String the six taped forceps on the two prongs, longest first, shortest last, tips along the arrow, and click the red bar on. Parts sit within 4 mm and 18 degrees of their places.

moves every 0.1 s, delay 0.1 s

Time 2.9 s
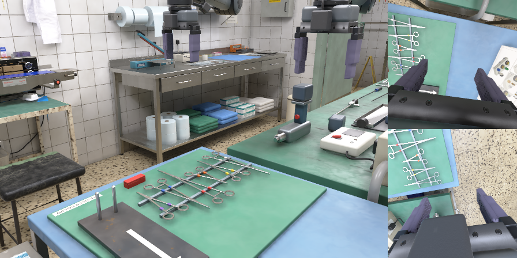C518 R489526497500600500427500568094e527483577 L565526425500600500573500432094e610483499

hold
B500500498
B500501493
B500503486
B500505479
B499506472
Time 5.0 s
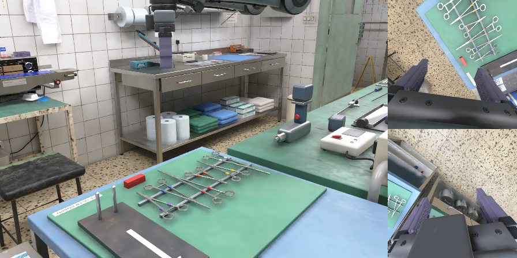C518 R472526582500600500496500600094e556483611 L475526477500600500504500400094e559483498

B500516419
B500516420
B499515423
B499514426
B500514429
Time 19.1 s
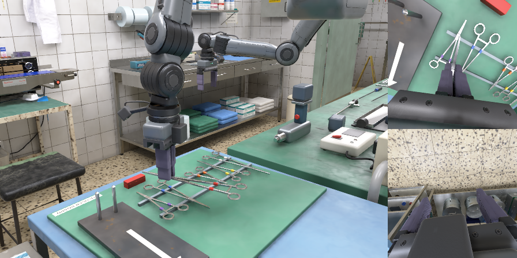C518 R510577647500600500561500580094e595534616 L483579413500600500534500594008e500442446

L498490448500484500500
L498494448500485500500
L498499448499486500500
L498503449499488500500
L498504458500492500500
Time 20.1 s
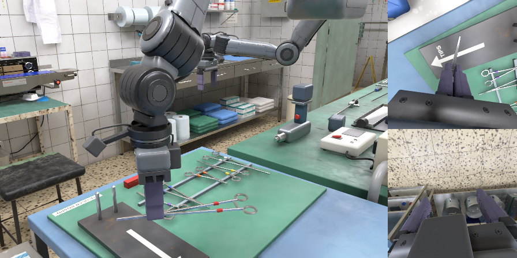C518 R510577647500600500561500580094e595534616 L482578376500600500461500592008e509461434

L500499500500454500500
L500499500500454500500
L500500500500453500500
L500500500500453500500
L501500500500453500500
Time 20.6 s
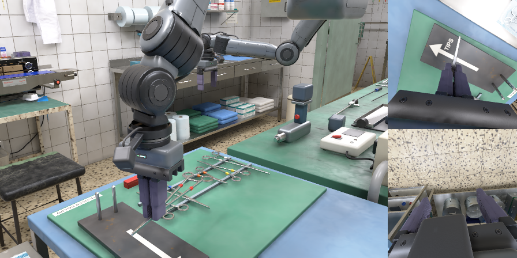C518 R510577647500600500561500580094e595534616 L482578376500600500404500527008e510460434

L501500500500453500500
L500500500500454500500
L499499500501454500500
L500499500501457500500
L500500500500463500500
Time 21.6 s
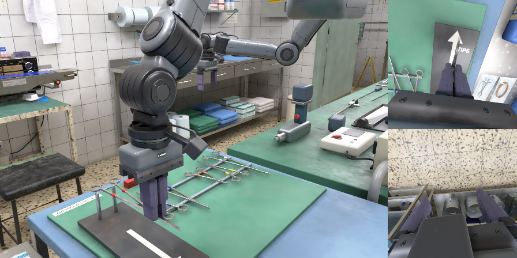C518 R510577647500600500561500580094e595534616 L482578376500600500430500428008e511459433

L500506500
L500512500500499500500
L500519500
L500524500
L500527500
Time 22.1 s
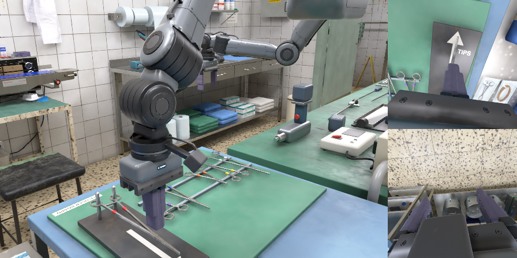C518 R510577647500600500561500580094e595534616 L482586376500600500431500428000e511468433

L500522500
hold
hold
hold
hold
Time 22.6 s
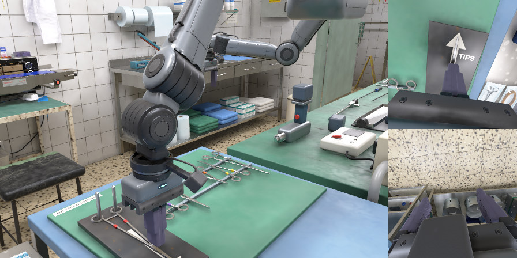C518 R510577647500600500561500580094e595534616 L482591376500600500431500428000e512474434

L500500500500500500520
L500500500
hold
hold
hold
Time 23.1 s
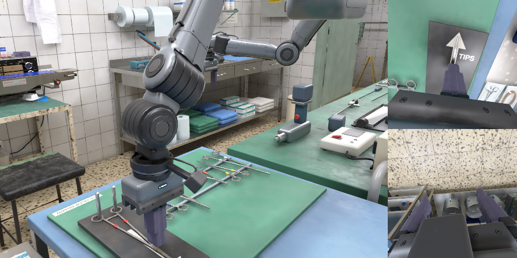C518 R510577647500600500561500580094e595534616 L482591376500600500431500428012e512474434

hold
hold
L499504501
L499510502
L500512502500501500500
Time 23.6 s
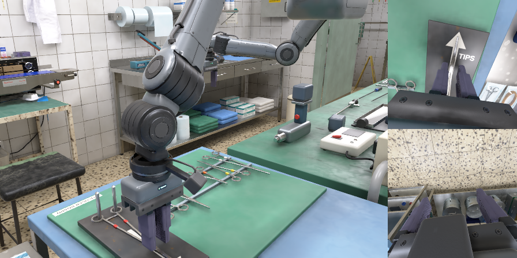C518 R510577647500600500561500580094e595534616 L482593377500600500431500428020e512476434

L500510501
L500505500
L500502500
hold
L500500500500500500480
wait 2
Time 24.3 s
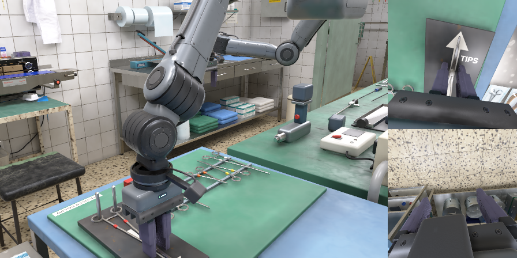C518 R510577647500600500561500580094e595534616 L482596377500600500430500428020e513480434

hold
hold
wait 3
L500499499
L501499498
hold
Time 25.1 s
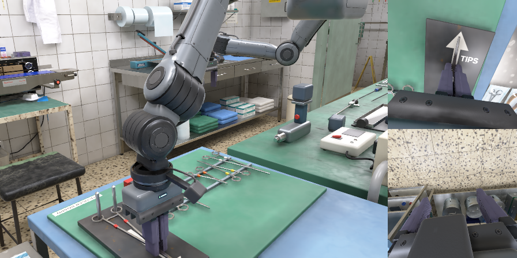C518 R510577647500600500561500580094e595534616 L482596377500600500430500428008e513480434

L501500499500499500512
hold
hold
hold
hold
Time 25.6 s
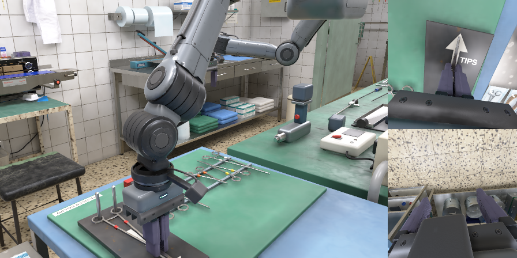C518 R510577647500600500561500580094e595534616 L483596376500600500431500428013e513480434

hold
hold
hold
L501488502
L504478506
L512480518
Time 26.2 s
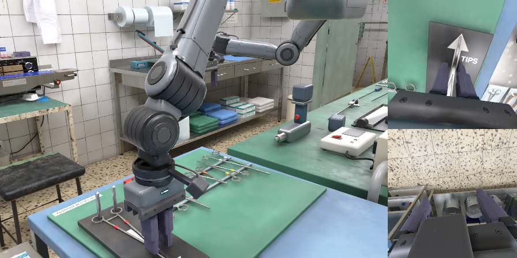C518 R510577647500600500561500580094e595534616 L483591377500600499431499428020e512472434

L522490534
L527496543
L528499543
L528500542501499500500
L528499542
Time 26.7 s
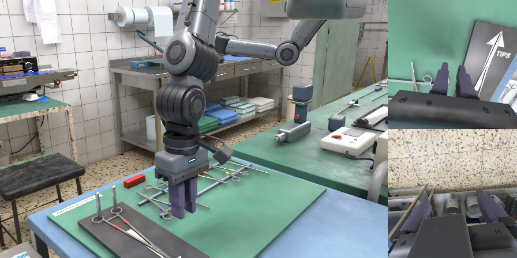C518 R510577647500600500561500580094e595534616 L497588399499600499431499427020e511451434

L527499542500499499500
L526500542500499499500
L527500541
L527499541501499500500
L527499542
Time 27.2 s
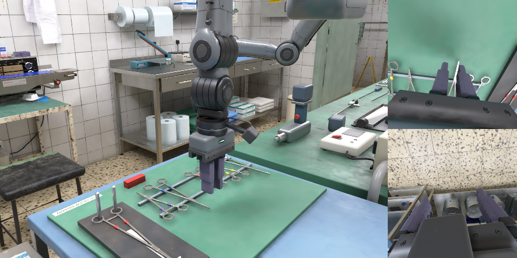C518 R510577647500600500561500580094e595534616 L511587422500600499432500426020e512443435

L527499542500499500500
L527500541500499500500
L527500541
L527499541501499499500
L527499541
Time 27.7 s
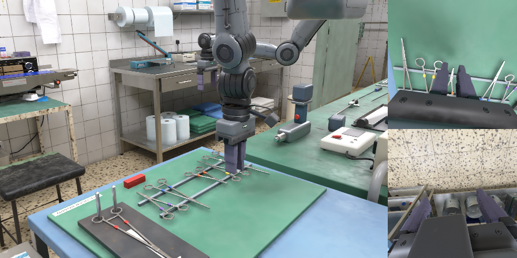C518 R510577647500600500561500580094e595534616 L526587445500600500434500425020e512443435

L526499541500499500500
L525499539
L520500531
L514500522
L508499511
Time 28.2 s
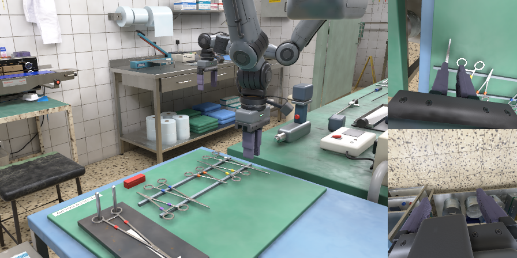C518 R510577647500600500561500580094e595534616 L537586464500600500434500425020e511450434

L503500503
L500500500
hold
L499501500
L499509500
L499517500500499500500
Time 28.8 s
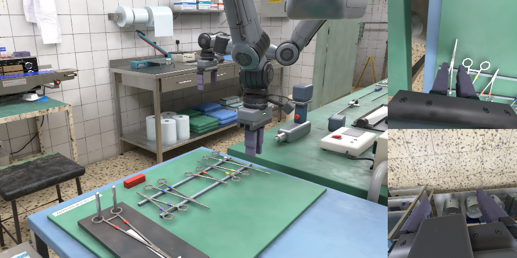C518 R510577647500600500561500580094e595534616 L538588465500600500434500425020e510452434

L499520501
L499519501
L499515500
L500510500
L500505500
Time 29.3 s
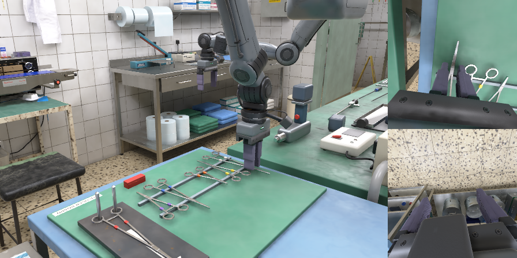C518 R510577647500600500561500580094e595534616 L537597465500600500435500424020e510461434

hold
hold
L500500500500500500480
hold
hold
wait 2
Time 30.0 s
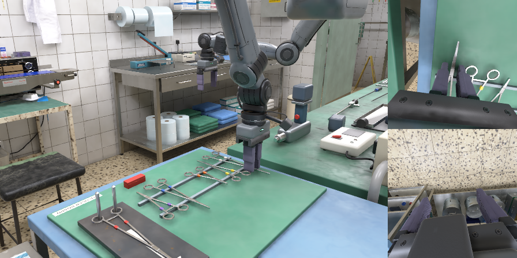C518 R510577647500600500561500580094e595534616 L537597465500600500435500424008e510462434

hold
hold
hold
L499488498
L496476494
L486477481
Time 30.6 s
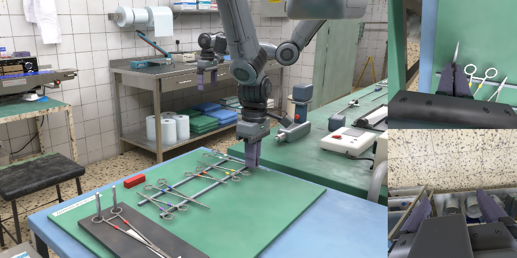C518 R510577647500600500561500580094e595534616 L537592464500600500435500424008e510456434

L477483468500501500500
L473487462
L472490460
L472492460
L472491460500501501500e505484501
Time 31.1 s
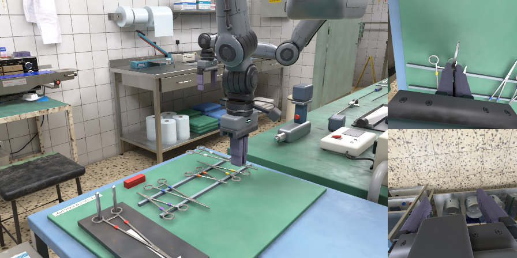C518 R510577647500600500561500580094e595534616 L523585443500600500434500425008e512441436

L471491460e504487501
L471491460500501500500e503491501
L472491460500501500500
L472491460500501500500
L472491460500501500500
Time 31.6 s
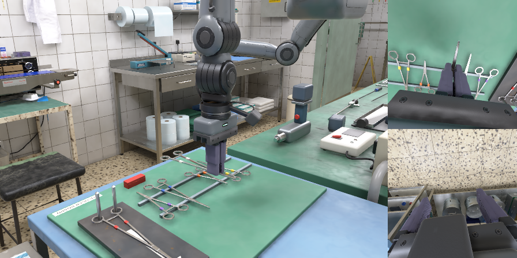C518 R510577647500600500561500580094e595534616 L508580421500600500433500426008e513436436

L472491460
L472492460500501501500
L472493461
L471495460499501500500
L471497459499501500500
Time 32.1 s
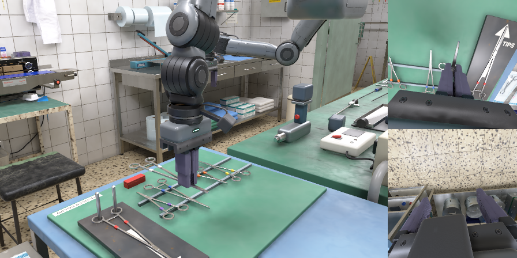C518 R510577647500600500561500580094e595534616 L492576398500600500431500427008e512441435

L472501460
L474503462
L478503470500501501500
L484502478
L492502488
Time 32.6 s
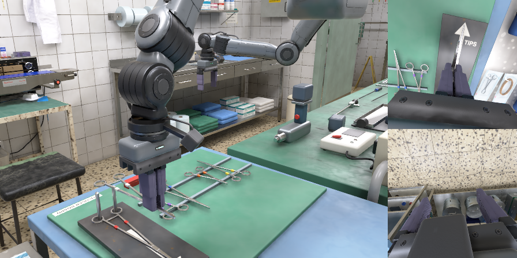C518 R510577647500600500561500580094e595534616 L480577380500600500430500428008e511456433

hold
hold
hold
L500505500
L500512500
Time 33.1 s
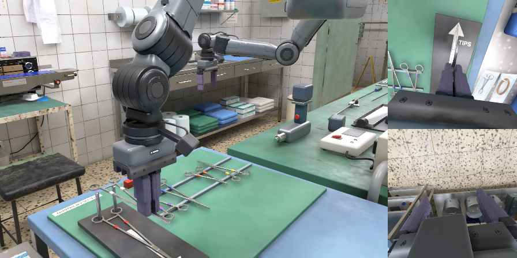C518 R510577647500600500561500580094e595534616 L479578379500600500430499428008e511458433

L500519501
L500522501
L500524500500500500500
L500525499
L500521500
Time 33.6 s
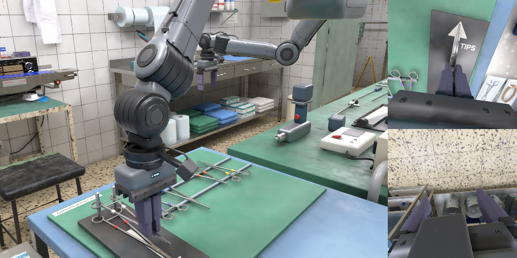C518 R510577647500600500561500580094e595534616 L479591379500600500430500428008e511472434

L500514501500500500512
L500506500
hold
hold
hold
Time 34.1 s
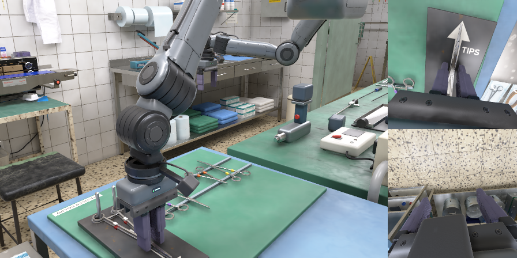C518 R510577647500600500561500580094e595534616 L479594379500600500430500428020e511476435

hold
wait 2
L500489501
L502479505
L507480517500499500500
L515488533
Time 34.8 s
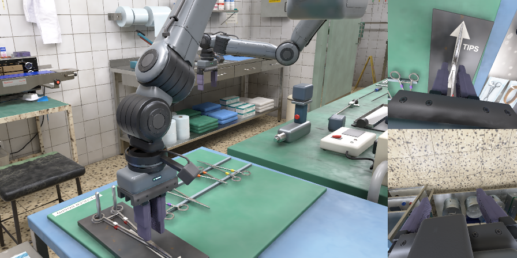C518 R510577647500600500561500580094e595534616 L481588383500600500431500428020e511464433

L520495542500499500500
L520498543500498500500
L519499542
L519500542501498499500
L520500542
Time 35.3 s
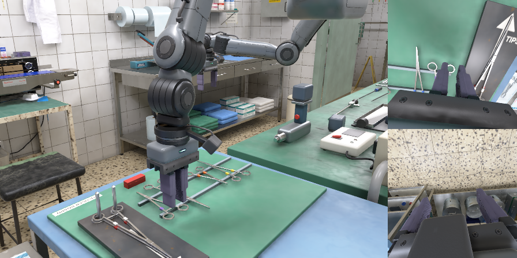C518 R510577647500600500561500580094e595534616 L491586406500600500433500426020e513447433

L518499540500498500500
L515499531
L510500522
L505500511
hold
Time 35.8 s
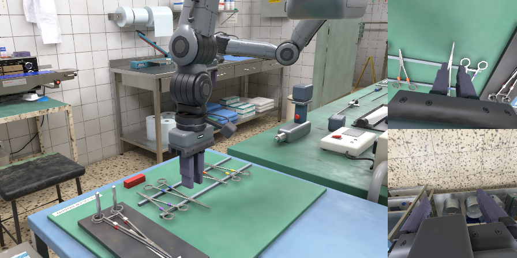C518 R510577647500600500561500580094e595534616 L498586421500600499434499425020e514443434

L500500500
hold
L500502500
L500509500
L500516500
L501520500
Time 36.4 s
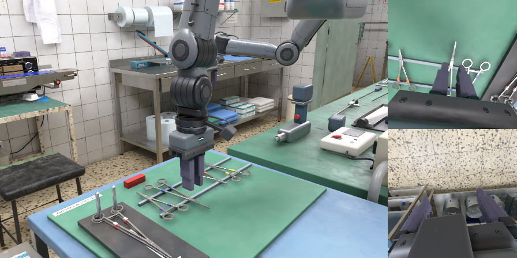C518 R510577647500600500561500580094e595534616 L497590421500600500434500425020e513446433

L501520499500499500500
L500516500
L500511500
hold
L500501500
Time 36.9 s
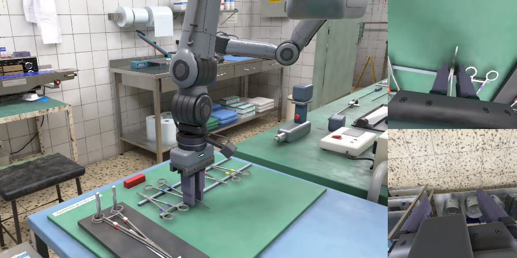C518 R510577647500600500561500580094e595534616 L498597421500600500435500424020e511453433

hold
L499500500500500500480
hold
hold
hold
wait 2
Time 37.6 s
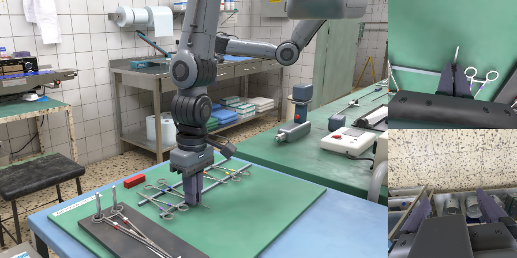C518 R510577647500600500561500580094e595534616 L498597421500600500435500424008e511454433

hold
hold
L500487499
L498475497
L492469486500501500500
L486469475
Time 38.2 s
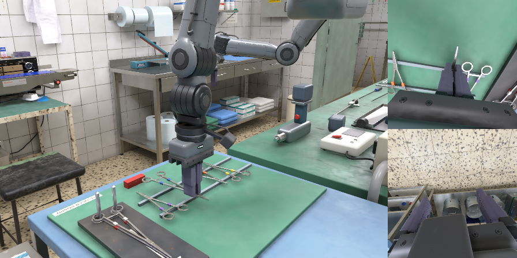C518 R510577647500600500561500580094e595534616 L496588419500600500435500424007e513446434

L481470466500501500500
L479475463500502500500
L478482461500503500500
L477489460
L476496459500502500500
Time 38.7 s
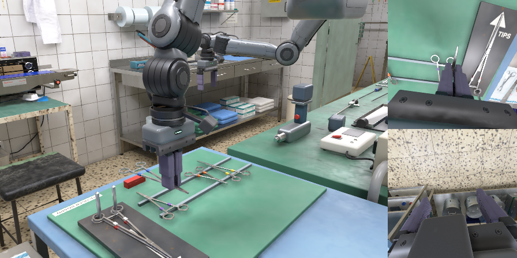C518 R510577647500600500561500580094e595534616 L485576398500600500432500427007e513443434

L476502460
L481504467500501501500
L487503477
L493501488
L497500496
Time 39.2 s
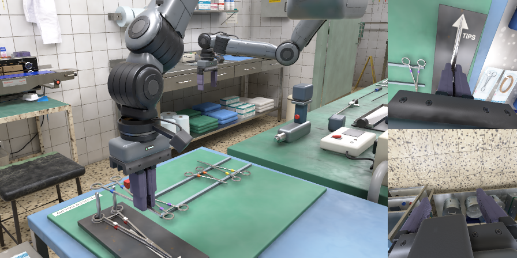C518 R510577647500600500561500580094e595534616 L476577383500600500431500428007e511456433

hold
hold
L500506500
L500512500
L501517501
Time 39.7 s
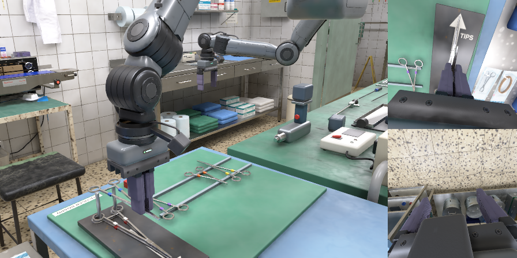C518 R510577647500600500561500580094e595534616 L476580382500600500431500428007e511459433

L500520500
L500523500
L500524500
L500519500
L500512500500501500512
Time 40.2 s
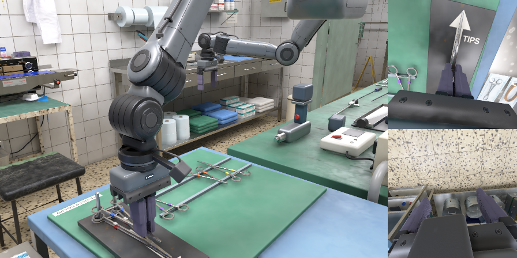C518 R510577647500600500561500580094e595534616 L476592382500600500431500428007e510471435

L500506500
hold
hold
hold
hold
L501488502
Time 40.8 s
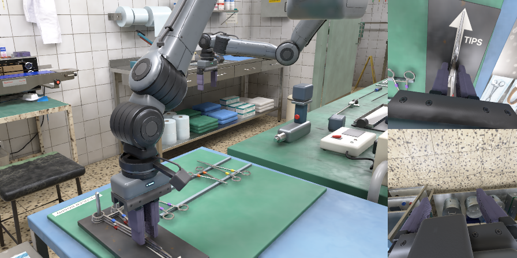C518 R510577647500600500561500580094e595534616 L476593383500600500430500429019e510473435

L502477507
L506480521500499500500
L514491538
L518498547
L517499548500499500500
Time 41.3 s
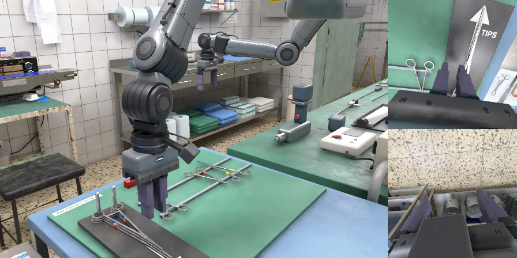C518 R510577647500600500561500580094e595534616 L482586397500600500431500428019e512453433

L517499547
L517500547
L517501547501499499500
L517501547
L517500546500499500500
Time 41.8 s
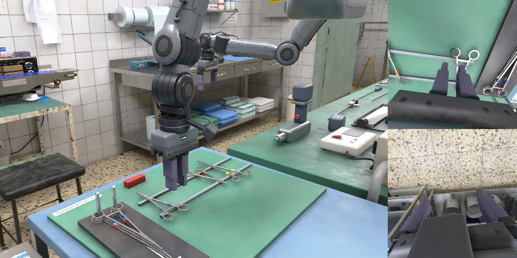C518 R510577647500600500561500580094e595534616 L490586423500600500432500427019e514444433

L517500547500498500500
L517500547
L517501546
L517501546501499500500
L517501547
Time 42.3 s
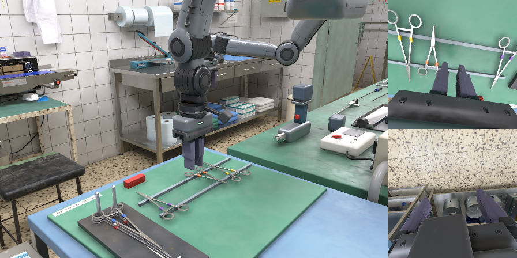C518 R510577647500600500561500580094e595534616 L499586449500600500434500425019e514444433

L517500546500499500500
L517500544
L513500536
L509500525
L504500512
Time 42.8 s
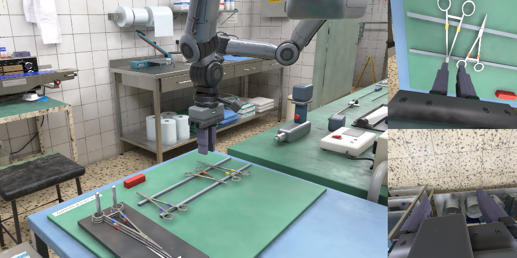C518 R510577647500600500561500580094e595534616 L507586470500600500435499424019e511450434

hold
hold
hold
hold
L500509500
L500518500
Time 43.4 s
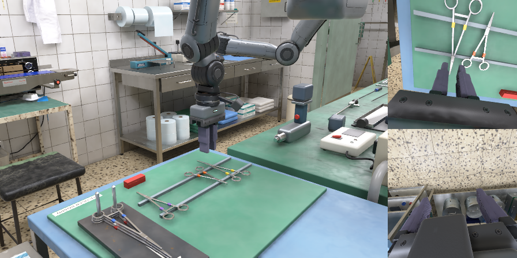C518 R510577647500600500561500580094e595534616 L507588471500600500435500424019e511452434

L501521500
L500520500
L500515500
L501510500
L500505500
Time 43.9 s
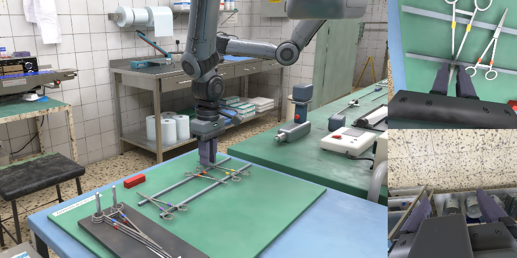C518 R510577647500600500561500580094e595534616 L507597471500600500435500424019e509460435

L500502500
hold
L500500500500500500480
hold
hold
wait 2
